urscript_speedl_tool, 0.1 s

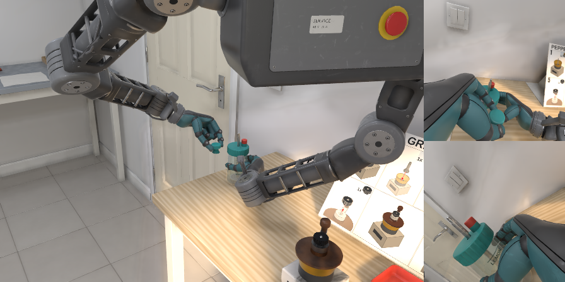R 91 567 1084, -54 24 80, 83 -1 56, 59, tips 15 10 124, 21 83 125, 4 84 125, -12 85 122. L 14 480 1031, 49 71 -51, -72 0 -69, 13, tips 15 -28 124, 16 -67 125, 7 -45 63, -10 -42 56. Base. Camera 635, 0 41 91, 100 -1 0

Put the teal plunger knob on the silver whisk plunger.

speedl(in_tool([0.000, 0.000, 0.000, 0.00, 0.00, 0.00]), a=5) # right
rq_move(139) # right
set_thumb([0.000, 0.000, 0.000]) # right
set_index([0.000, 0.000, 0.000]) # right
set_middle([0.000, 0.000, 0.000]) # right
set_ring([0.000, 0.000, 0.000]) # right
speedl(in_tool([0.095, -0.151, -0.083, 0.13, -0.02, -0.05]), a=5) # left
rq_move(255) # left
set_thumb([0.000, 0.000, 0.000]) # left
set_index([0.000, 0.000, 0.000]) # left
set_middle([0.000, 0.000, 0.000]) # left
set_ring([0.000, 0.000, 0.000]) # left
set_base([0.000, 0.000, 0.00])
